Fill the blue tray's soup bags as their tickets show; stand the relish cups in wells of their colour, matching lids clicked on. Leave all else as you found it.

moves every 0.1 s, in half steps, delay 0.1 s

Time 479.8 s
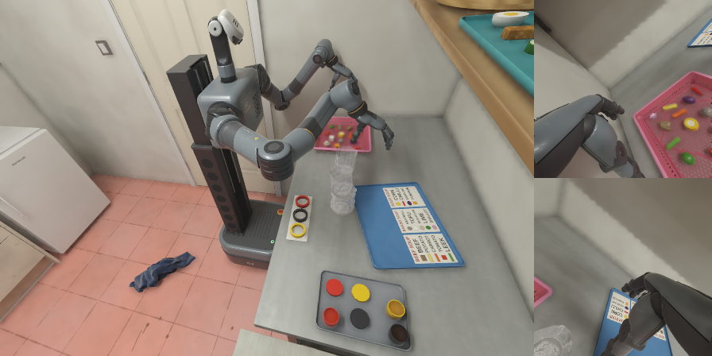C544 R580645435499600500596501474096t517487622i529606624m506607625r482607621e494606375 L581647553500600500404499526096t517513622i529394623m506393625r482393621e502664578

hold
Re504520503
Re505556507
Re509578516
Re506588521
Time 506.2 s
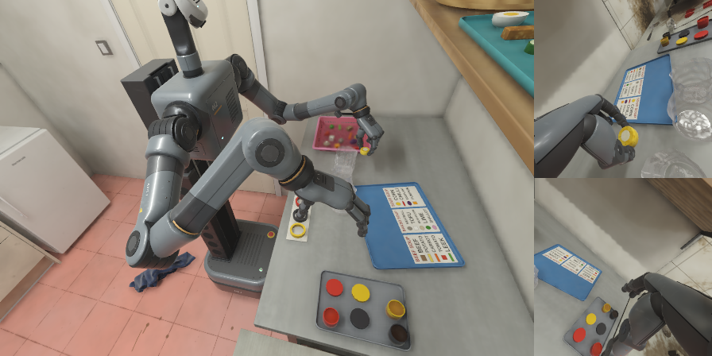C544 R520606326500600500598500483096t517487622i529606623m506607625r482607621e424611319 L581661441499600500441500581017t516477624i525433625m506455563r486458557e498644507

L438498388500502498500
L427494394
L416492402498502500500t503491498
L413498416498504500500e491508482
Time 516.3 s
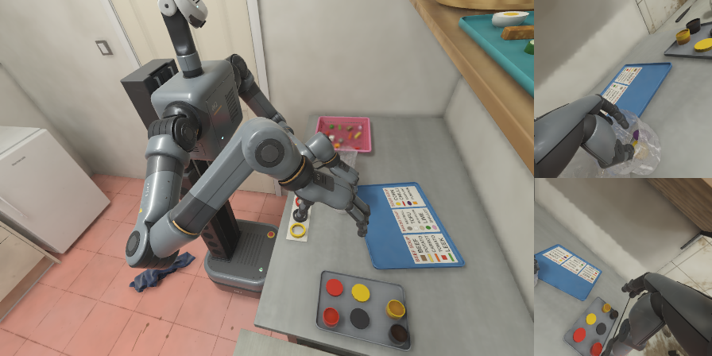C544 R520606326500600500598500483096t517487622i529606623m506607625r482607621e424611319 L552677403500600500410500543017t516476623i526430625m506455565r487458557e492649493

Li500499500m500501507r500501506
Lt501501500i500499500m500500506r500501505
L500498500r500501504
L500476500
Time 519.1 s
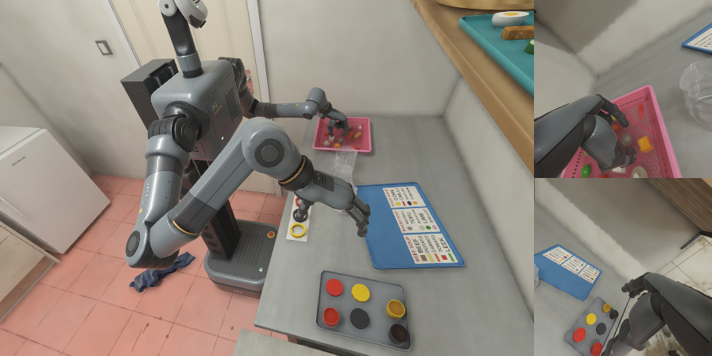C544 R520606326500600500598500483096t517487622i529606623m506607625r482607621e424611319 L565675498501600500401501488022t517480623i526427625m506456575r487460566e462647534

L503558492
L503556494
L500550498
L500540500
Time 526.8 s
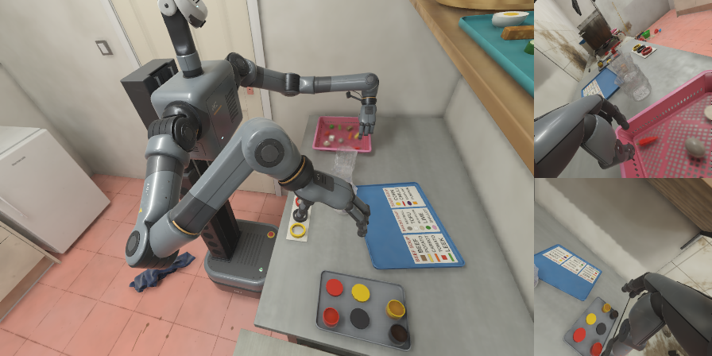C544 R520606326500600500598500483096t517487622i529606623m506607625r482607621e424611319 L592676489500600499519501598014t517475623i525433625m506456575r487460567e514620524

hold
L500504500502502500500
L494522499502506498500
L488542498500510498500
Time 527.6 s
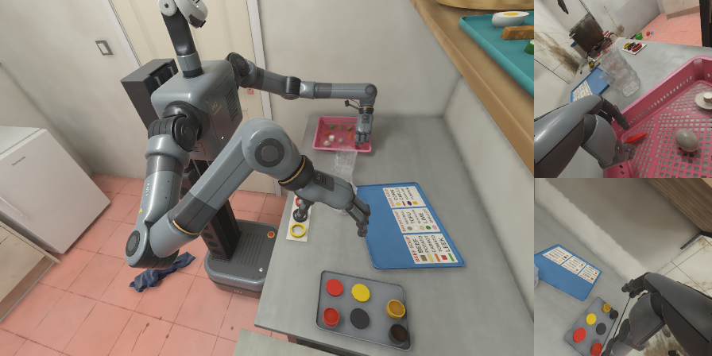C544 R520606326500600500598500483096t517487622i529606623m506607625r482607621e424611319 L589688489500600500526500597014t517475623i525433625m506456575r487460567e514622521

L500522500
hold
hold
Lt500498501i500504500
Lt500496501i500506500
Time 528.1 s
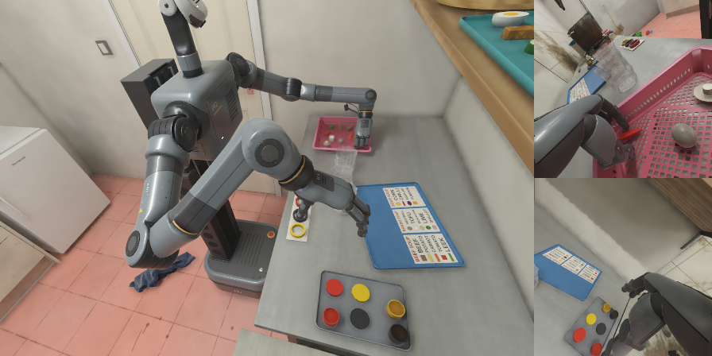C544 R520606326500600500598500483096t517487622i529606623m506607625r482607621e424611319 L589692489500600500526500597014t517475623i525433625m506456575r487460567e514623519

Lt500495500i500506500
Lt500494500i500506500
Lt500494500i500506500
Li500506500
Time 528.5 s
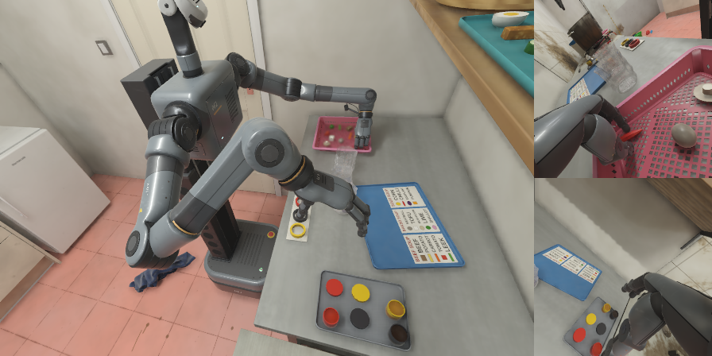C544 R520606326500600500598500483096t517487622i529606623m506607625r482607621e424611319 L589692489500600500526500597006t517470624i525439625m506456575r487460567e514623519

Lt500495500i500507500
Lt500496499i499505498m500500499r500500499
Lt501493497i500507496m500500497r500500497
hold
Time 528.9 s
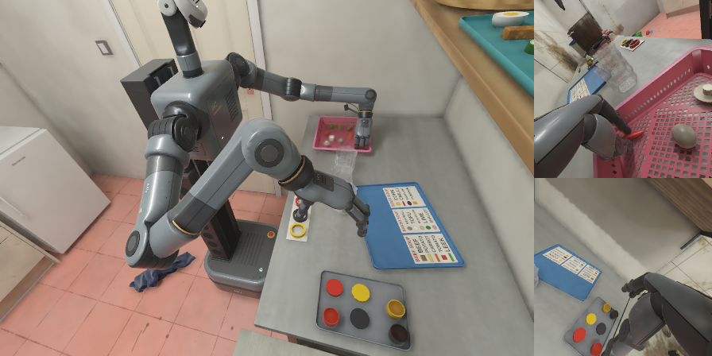C544 R520606326500600500598500483096t517487622i529606623m506607625r482607621e424611319 L589692489500600500526500597000t516467624i524444626m506456575r487460567e514623519

L500500500500502500500t502489497i499509497m500500497r500500497
Lt502490498m500500497r500500497
Lm500500497r500500497
hold
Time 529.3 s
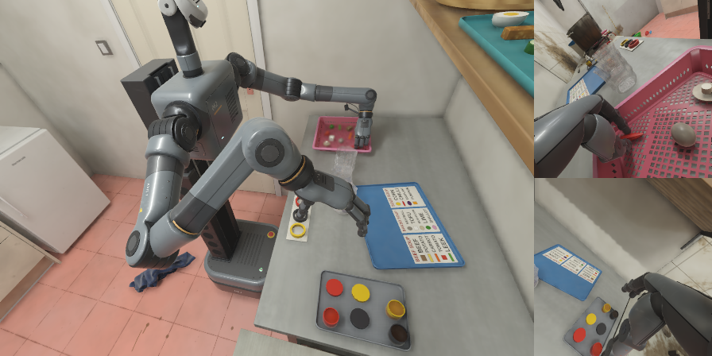C544 R520606326500600500598500483096t517487622i529606623m506607625r482607621e424611319 L589692489500600500526500596000t516465623i524444625m506456571r487460563e515623519

Li499510497m500500497r500500497
L500496500
L500472500
L499444496t503491498m500499498r500499499
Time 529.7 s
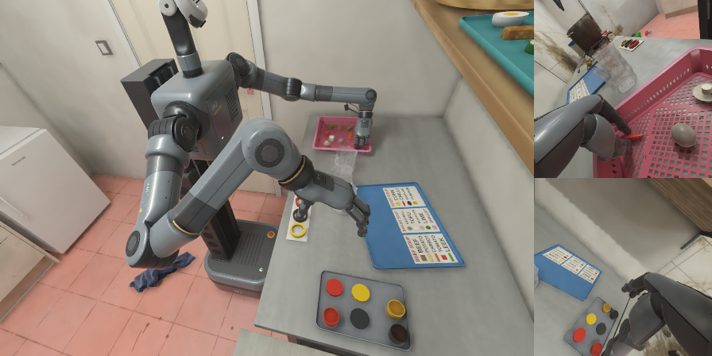C544 R520606326500600500598500483096t517487622i529606623m506607625r482607621e424611319 L589692489500600500526500596000t515465624i524444626m506456567r487459559e515623519

L497412481500496500500
L495396461500492500500
L489400433500488500500
L488418407500486502500
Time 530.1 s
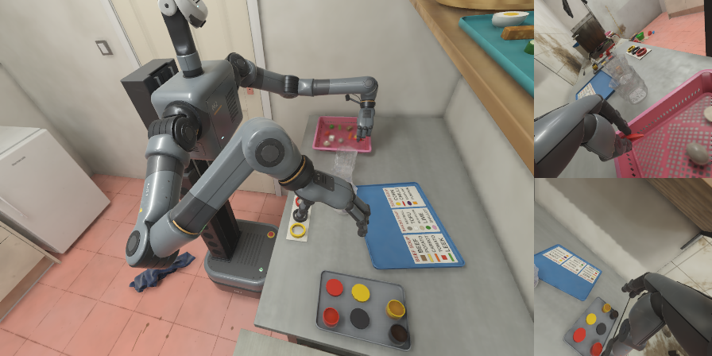C544 R520606326500600500598500483096t517487622i529606623m506607625r482607621e424611319 L589678486501600501524499597000t515466624i524445626m506455566r487459558e512622525

L485448388500484502500
L485470376500484502500
L480486373498484500500
L474494372498484500500
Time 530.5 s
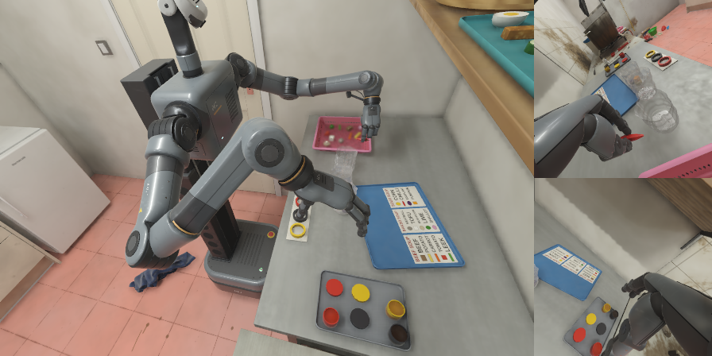C544 R520606326500600500598500483096t517487622i529606623m506607625r482607621e424611319 L586662462500600501512499599000t515466624i524445626m506455566r487459558e513623521

L465500376500484500500
L459500377500484500500t504491498r500499499
L448500379498482500500
L439498384498482498500
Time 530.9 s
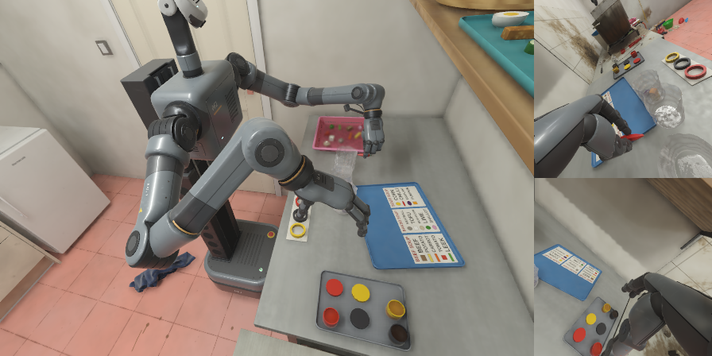C544 R520606326500600500598500483096t517487622i529606623m506607625r482607621e424611319 L579661435500600501500499600000t516466624i524445626m506455566r487458558e514628511

L425496395500484498500
L417496406500486500500
L422508423498486500500
L435524442498488500500
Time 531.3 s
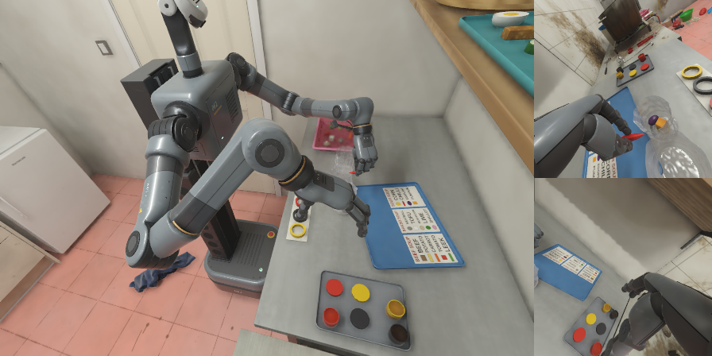C544 R520606326500600500598500483096t517487622i529606623m506607625r482607621e424611319 L564660411500600501488499599000t516466624i524445626m506455566r487458557e511633503

L463548469
L486566489
L498566500
L502554502t503493498i499507497
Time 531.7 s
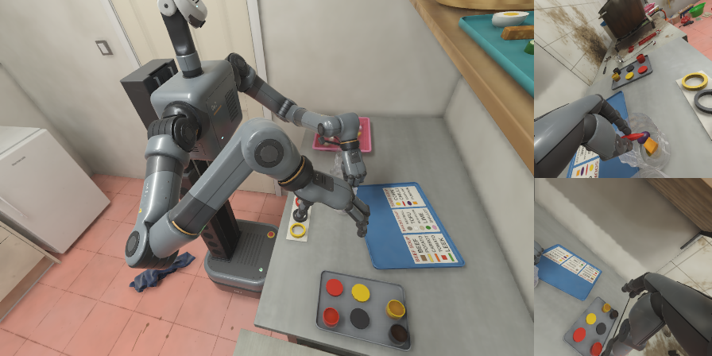C544 R520606326500600500598500483096t517487622i529606623m506607625r482607621e424611319 L554667403500600501482499598000t516466624i524445626m506455566r487458557e506638500

L500530502t501498499i500502499
L500510500t500501500i500499500
L500502500t500501500i500499500
Lt500502500i500498500
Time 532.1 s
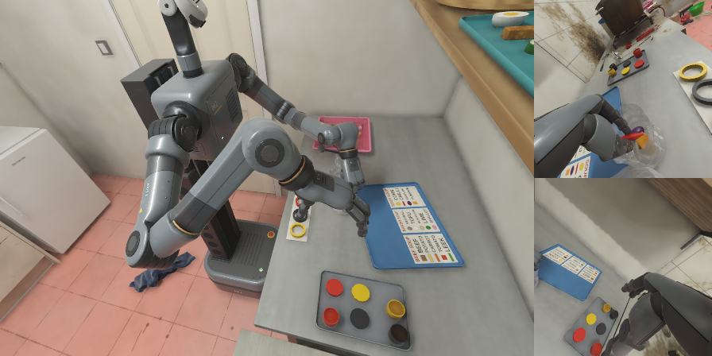C544 R520606326500600500598500483096t517487622i529606623m506607625r482607621e424611319 L554677403500600500483500598001t516467624i524443626m506455566r487458557e504640500

Lt500502500i500498500
Lt500505500i500494500m500500501r500501501
Lt500502500m500501505r500501505
Lt500500499i500497499m500501507r500501505
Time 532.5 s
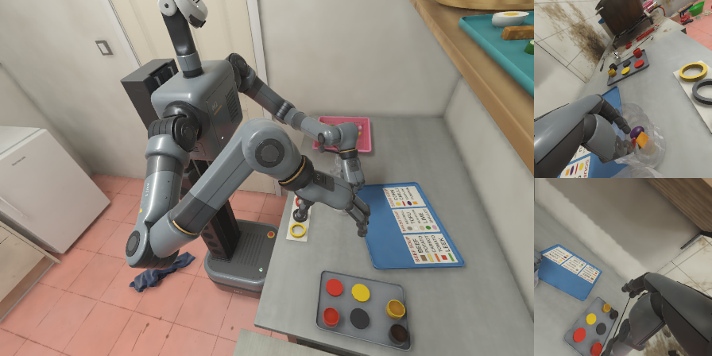C544 R520606326500600500598500483096t517487622i529606623m506607625r482607621e424611319 L554677403500600500483500598006t516470624i525440626m506455566r487458558e504640500

Lt501498499i500500499m500501507r500501506
Lr500501505
hold
L500494500m500500501
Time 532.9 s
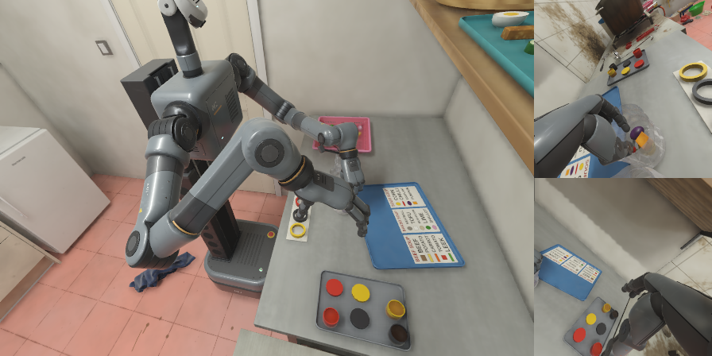C544 R520606326500600500598500483096t517487622i529606623m506607625r482607621e424611319 L554677403500600500483500598006t517469623i525438625m506456574r487460565e504640500

L500470500
L501444506
L505426527500496500500
L510426557500492500500t500504500i500496500
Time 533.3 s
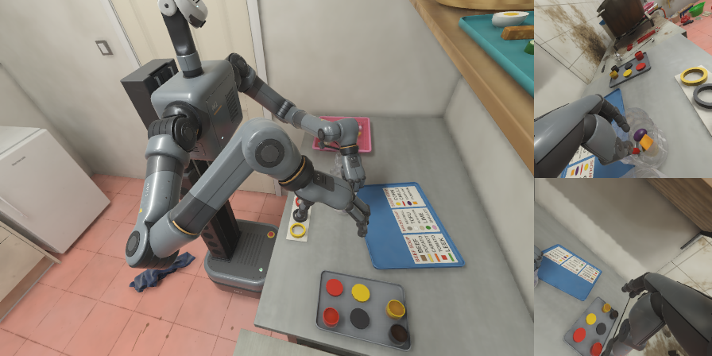C544 R520606326500600500598500483096t517487622i529606623m506607625r482607621e424611319 L555671404500600500483500598006t517469623i525438625m506456574r487460566e506639501

L517454590500488500500t500510500i501490500
L522486616500486502500t500513500i501487500
L526504628500484502500
L526506628500484502500
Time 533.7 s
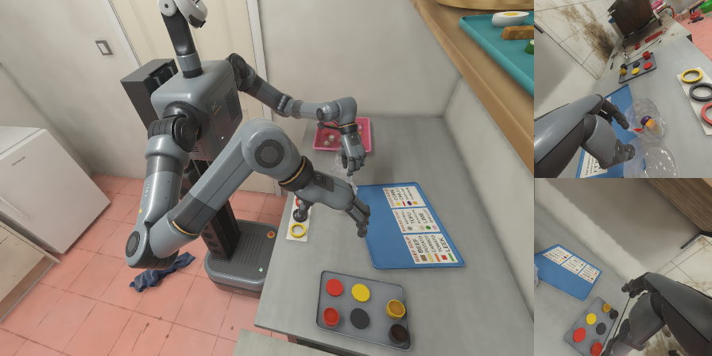C544 R520606326500600500598500483096t517487622i529606623m506607625r482607621e424611319 L558661421500600500474500597018t517477623i526429625m506456574r487460566e504638513

L525504626500484500500
L525502624500486500500
L525504624502486500500
L525504624502484500500
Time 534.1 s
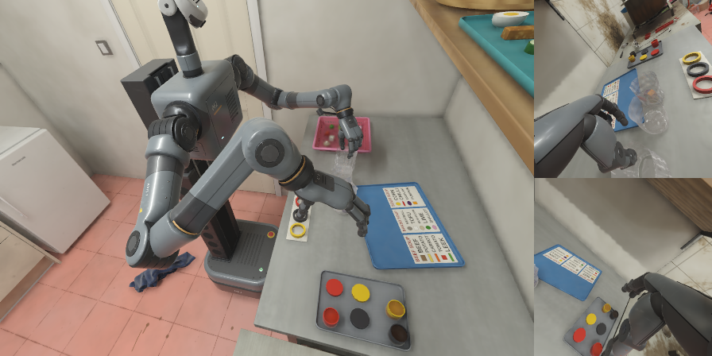C544 R520606326500600500598500483096t517487622i529606623m506607625r482607621e424611319 L563662449500600499463501593026t517483623i526424625m506456574r487460566e494636531

L525504624500482500500e457490547
L525508626500482500500e459490539
L525520622500484502500
L524532618502486500500
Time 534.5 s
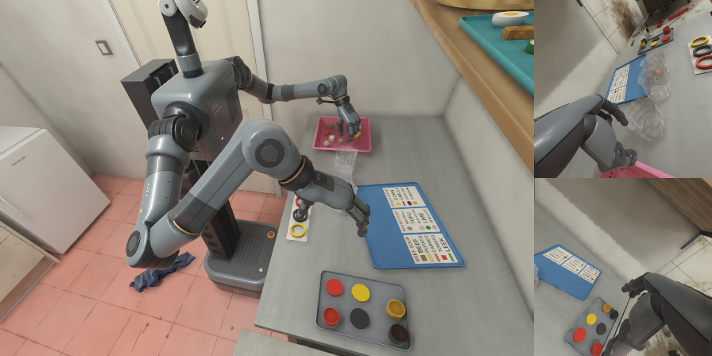C544 R520606326500600500598500483096t517487622i529606623m506607625r482607621e424612319 L568662473500600499453501588026t517483623i526424625m506456574r487460566e485633542

L523546612502486500500
L521550601500486500500
L515540576500488500500
L508528548502492500500
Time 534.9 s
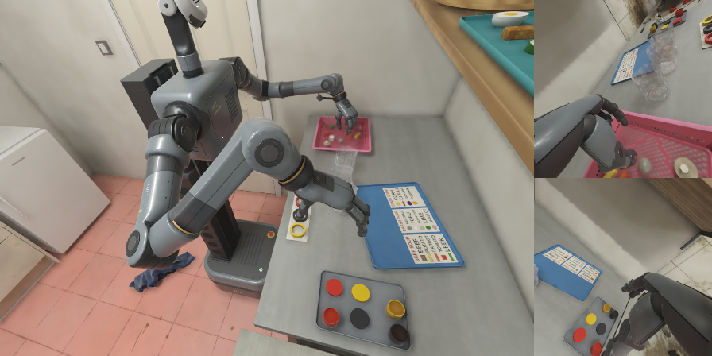C544 R520606326500600500598500483096t517487622i529606623m506607625r482607621e424611319 L574672501500600499443500582026t517483623i526424625m506456574r487460566e478632546

L504512523
L501504506
hold
hold
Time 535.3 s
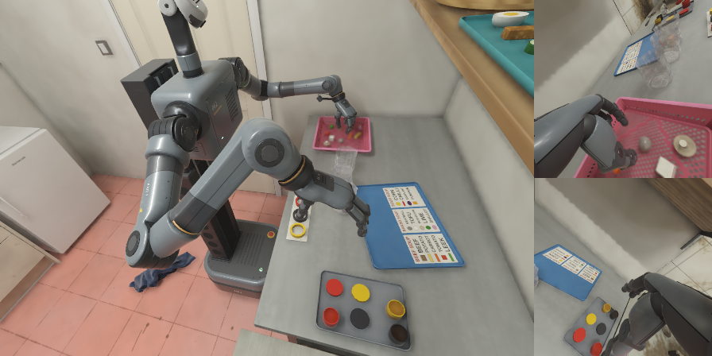C544 R520606326500600500598500483096t517487622i529606623m506607625r482607621e424611319 L575675507500600500440500580026t517483623i526424625m506456574r487460566e477632547

hold
L497522495
L493546493
L493556493
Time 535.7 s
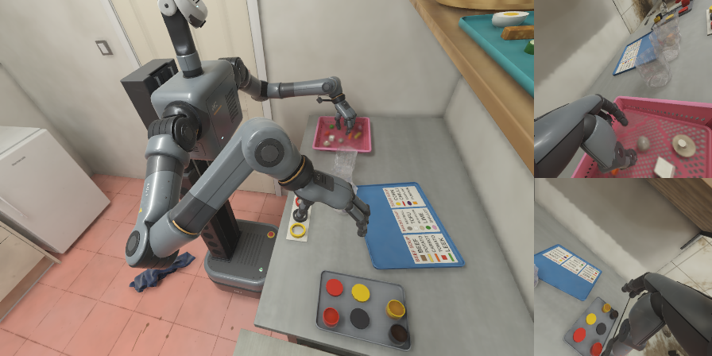C544 R520606326500600500598500483096t517487622i529606623m506607625r482607621e424611319 L574679506500600500440500580026t517483623i526424625m506456574r487460566e477632547

L495554495
L498548498498500498500
L500540500
L500524498
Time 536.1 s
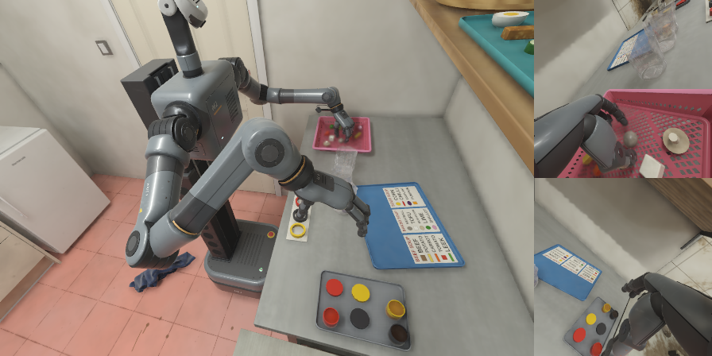C544 R520606326500600500598500483096t517487622i529606623m506607625r482607621e424611319 L574690506500600499440501580026t517483623i526424625m506456574r487460566e475635544

hold
hold
Lt500497500i500502500
Lt500491500i499508500
Lt500488500i499511500
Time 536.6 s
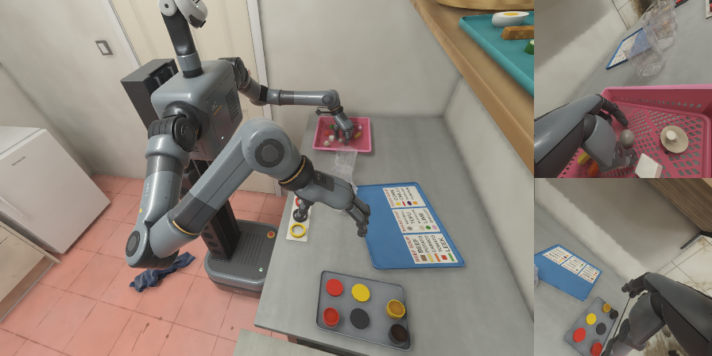C544 R520606326500600500598500483096t517487622i529606623m506607625r482607621e424611319 L574692505500600499440501580024t517481623i526425625m506456574r487460566e475636543

Lt500489500i499511500
Lt500499500i500502500
Lt501497499i500504498m500500498r500500498
Lt501496499i500505498m500500497r500500497
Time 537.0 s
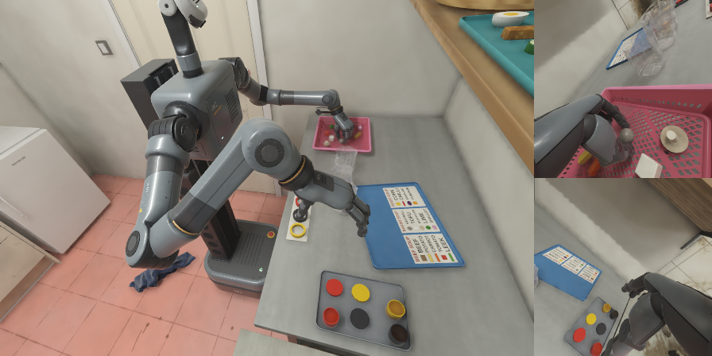C544 R520606326500600500598500483096t517487622i529606623m506607625r482607621e424611319 L574691505500600499440501580012t516473624i525433625m506456574r487460566e475636543

Lt501493499i500507499m500500497
Lm500500497r500500497
Lm500500497r500500497
Lm500500497
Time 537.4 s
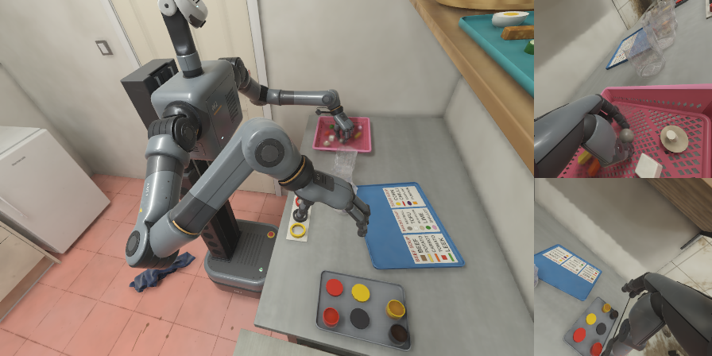C544 R520606326500600500598500483096t517487622i529606623m506607625r482607621e424611319 L574692505500600499440501580010t517472623i525435625m506456571r487460562e475636543

L500496500m500500497r500500497
L500472500t501493498i500507498m500500497r500499498
L496442497
L486414477500498500500
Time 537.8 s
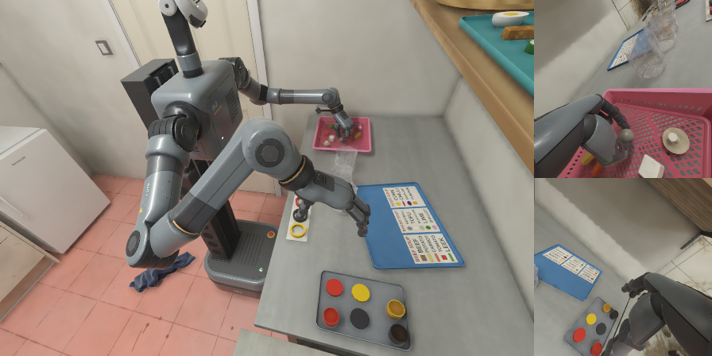C544 R520606326500600500598500483096t517487622i529606623m506607625r482607621e424611319 L574687505501600500440501580009t517472623i525436625m506456567r487459559e475636544

L470404452500494502500m500499499r500499499
L454412427502490502500e483502505
L443430407500488500500
L439448396500488500500
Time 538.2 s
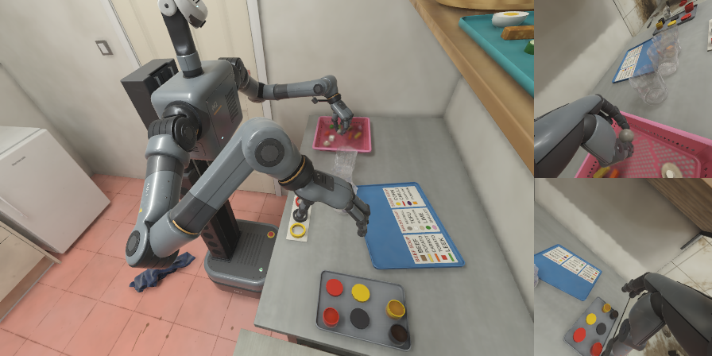C544 R520606326500600500598500483096t517487622i529606623m506607625r482607621e424611319 L566668494500600500436500576009t516471623i525436625m506455565r487458558e473634547

L438462392500486502500
L438478388500486502500
L443490382500488500500
L463494376500488500500
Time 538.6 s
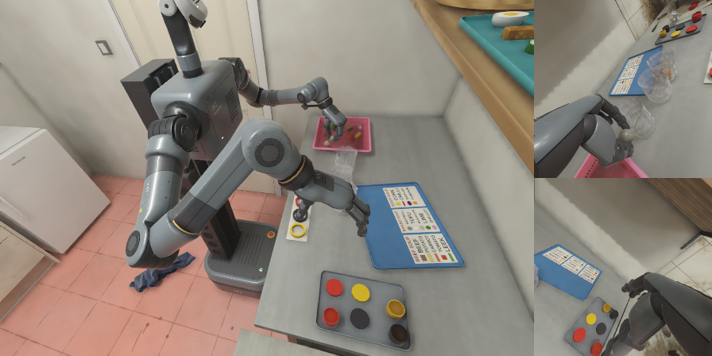C544 R520606326500600500598500483096t517487622i529606623m506607625r482607621e424611319 L553661470500600501428500570009t516471623i525436625m506455565r487458558e471638543

L484492371500486500500
L507492369500486500500
L520496374498488500500
L521508390498490500500
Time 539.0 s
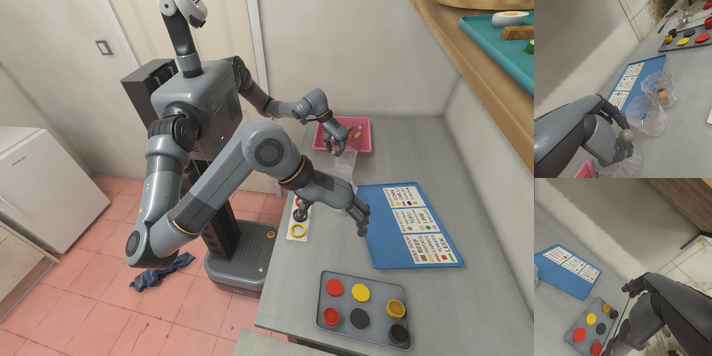C544 R520606326500600500598500483096t517487622i529606623m506607625r482607621e424611319 L551660442500600501421500562009t516471623i525436625m506455565r487458558e483644528

L517524416500492500500
L510546453500494500500
L505566485
L500568500
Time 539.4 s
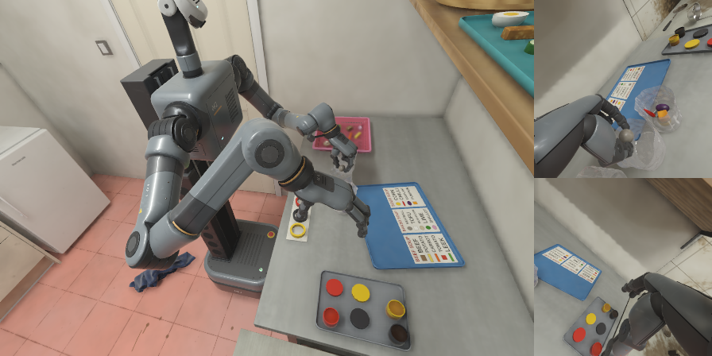C544 R520606326500600500598500483096t517487622i529606623m506607625r482607621e424611319 L554665427499600501418499558009t516471623i525436625m506455565r487458558e491647513

L499556504t501496500i500505499
L500532502t500499500i500502500
L502512500t500501500i500499500
Li500498500
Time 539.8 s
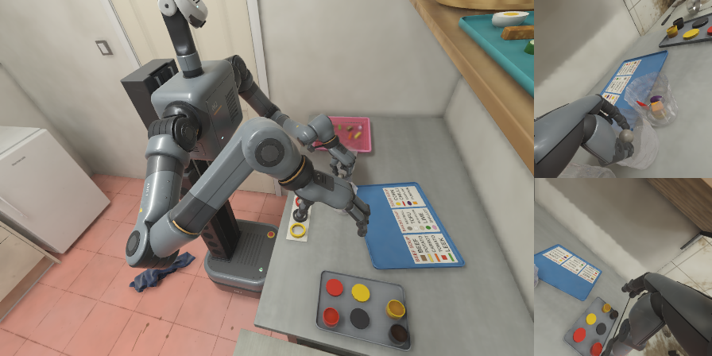C544 R520606326500600500598500483096t517487622i529606623m506607625r482607621e424611319 L554676426500600500418499557010t516472623i525436625m506455565r487458558e487648514

L500500502t500501500i500498500
Lt500502500i500498500
Lt500505500i500495500m500500501r500500501
Lm500501505r500501504
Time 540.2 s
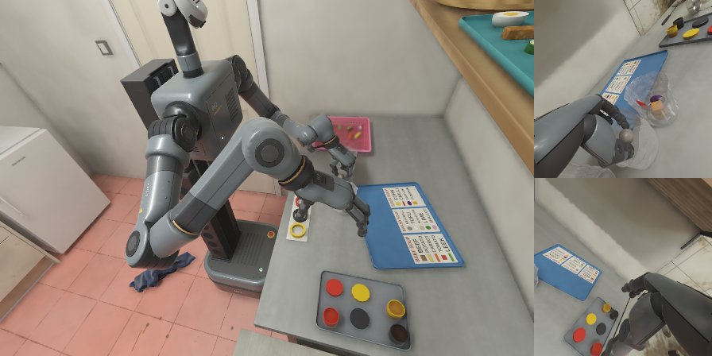C544 R520606326500600500598500483096t517487622i529606623m506607625r482607621e424611319 L554677427500600500418500557013t516473623i525433625m506455565r487458558e487648514

Lm500500506r500502506
Lt501502500m500500506r500501505
Lm500500505r500501504
L500498500r500500503
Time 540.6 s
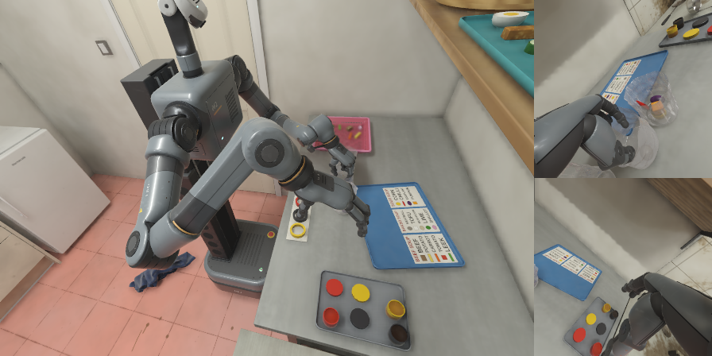C544 R520606326500600500598500483096t517487622i529606623m506607625r482607621e424611319 L554677427500600500418500557019t517478623i526429625m506456572r487460564e487648514

L500476500
L500450502
L502430523500498500500
L504424549500496500500t500502500i500498500
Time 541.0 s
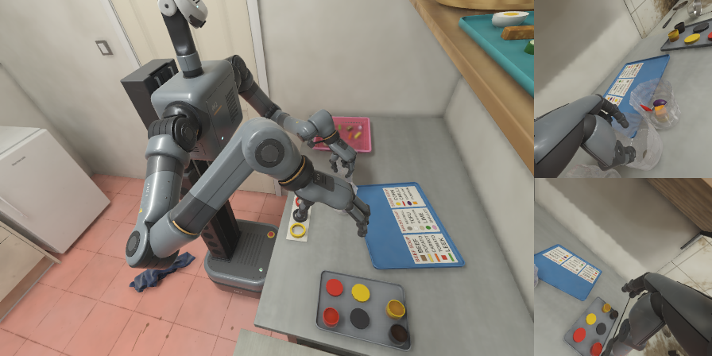C544 R520606326500600500598500483096t517487622i529606623m506607625r482607621e424611319 L554670427500600500418500557019t517478623i526429625m506456574r487460567e489648514

L510450585500492500500t500503500i500497500
L513484612500488500500
L513502624500488502500
L512506626500488502500
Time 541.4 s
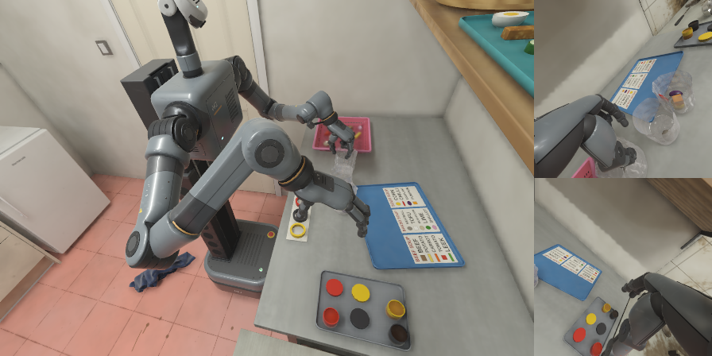C544 R520606326500600500598500483096t517487622i529606623m506607625r482607621e424611319 L556661447500600500414500552023t517481623i526426625m506456574r487460567e486646523

L512506626500488500500
L513506624500488500500
L513510624502488500500
L513518624502486500500
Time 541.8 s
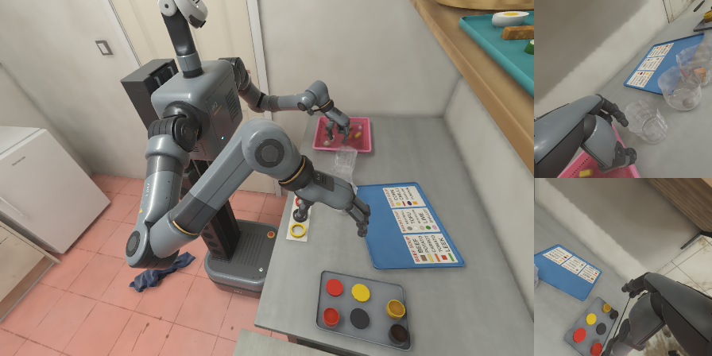C544 R520606326500600500598500483096t517487622i529606623m506607625r482607621e424611319 L559662474500600499410500544024t517481623i526426625m506456574r487460567e473642537

L513528620500486500500
L514538618500488500500
L513540614500488498500
L512540608500488498500
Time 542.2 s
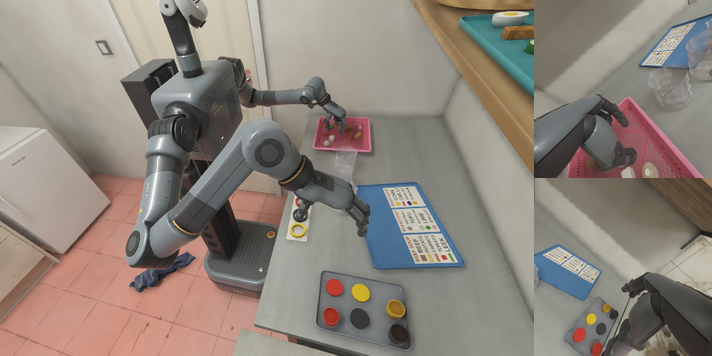C544 R520606326500600500598500483096t517487622i529606623m506607625r482607621e424611319 L562669500500600499406500535024t517481623i526426625m506456574r487460567e461638545

L508532585502490500500
L506522558502494500500
L503512529
hold
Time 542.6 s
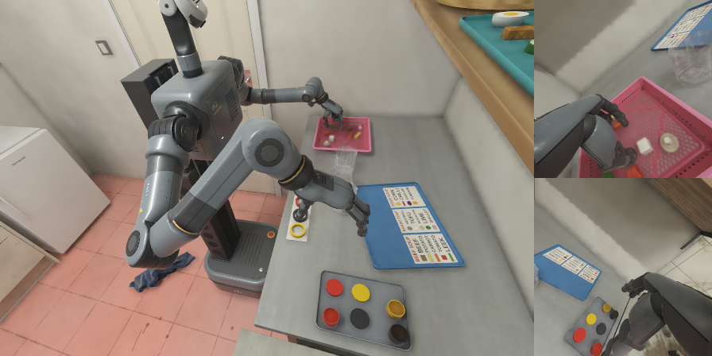C544 R520606326500600500598500483096t517487622i529606623m506607625r482607621e424611319 L563675517500600500404500530024t517481623i526426625m506456574r487460567e456636548

L500498500
hold
hold
hold
L499524494500496500500
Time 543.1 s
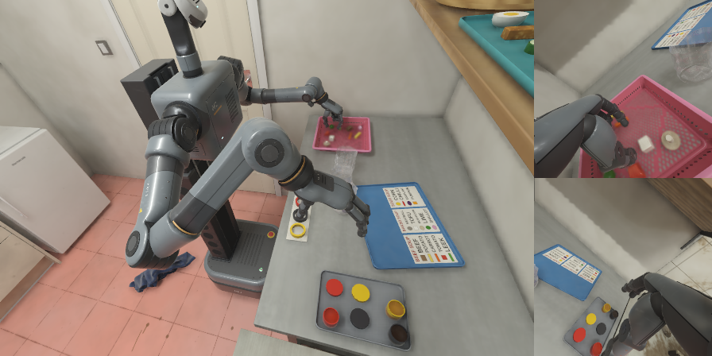C544 R520606326500600500598500483096t517487622i529606623m506607625r482607621e424611319 L563675517500600500404500530024t517481623i526426625m506456574r487460567e455636548

L498546489500494500500
L498556489500494500500
L499554494
L500550498
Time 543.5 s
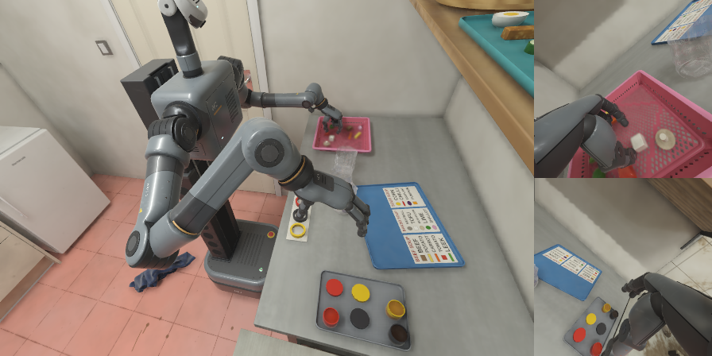C544 R520606326500600500598500483096t517487622i529606623m506607625r482607621e424611319 L563683515500600500404500526024t517481623i526426625m506456574r487460567e454639545

L500540500
L500522500
L498508500
hold
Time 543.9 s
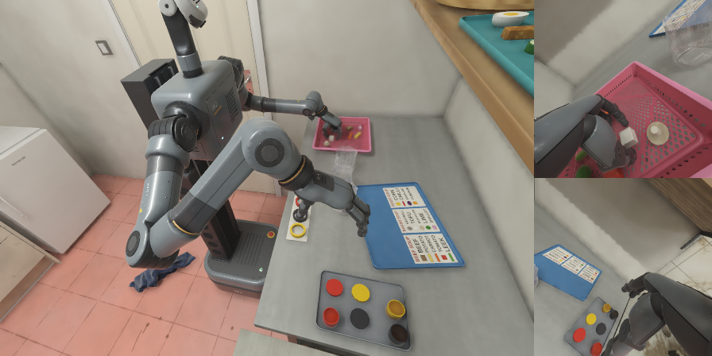C544 R520606326500600500598500483096t517487622i529606623m506607625r482607621e424611319 L563691515500600500403500526024t517481623i526426625m506456574r487460567e454641543

Lt500497500i500504500
Lt500492501i499509500
Lt500488501i499513500
Lt500489500i499512500
